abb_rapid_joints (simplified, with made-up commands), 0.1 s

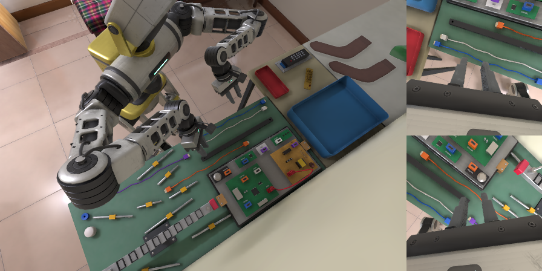R joints 130 35 -122 141 -106 70 83, 365 -130 949, 50 -4 -86, 33 -91 24, 27. L joints 81 40 -75 141 -119 107 69, 364 129 949, 51 5 -86, -33 -91 -25, 28. Torso joints 353. Base. Camera 451 -326 1631, -16 33 -93, 86 50 3
T_ROB_R: MoveAbsJ [129.6,34.7,-122.4,140.8,-105.9,69.6,82.8], v10, fine, tool0;
T_ROB_R: g_MoveTo 26.8;
T_ROB_L: MoveAbsJ [80.8,40.2,-75.3,140.8,-118.5,107.4,69.0], v10, fine, tool0;
T_ROB_L: g_MoveTo 27.6;
Set_torso [353.0];
Set_base [0.0,0.0,0.0];

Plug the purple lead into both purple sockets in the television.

T_ROB_R: MoveAbsJ [129.5,34.8,-122.5,140.7,-106.0,69.5,82.8], v10, fine, tool0;
T_ROB_L: MoveAbsJ [80.8,40.1,-75.3,140.7,-118.5,107.5,69.0], v10, fine, tool0;
Set_base [-1.1,0.0,-0.4];
